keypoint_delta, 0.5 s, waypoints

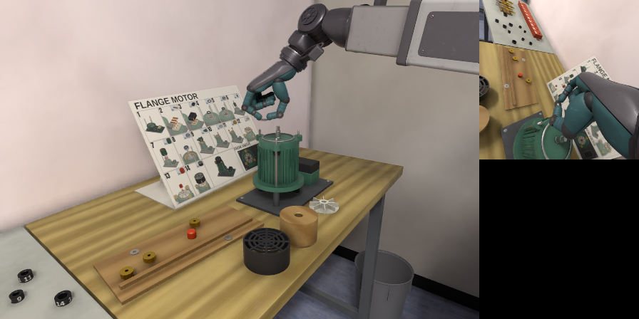R 50 152 696, -3 100 0, -100 -3 6, 0, tips 18 35 104, 19 59 105, 7 32 73, -8 28 67, -17 31 59. Base. Camera 1194, -1 33 94, 100 4 0

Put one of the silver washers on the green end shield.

R582524565507499499498499498t500503498i501495497m500500500r500500499l501500501 B500500500
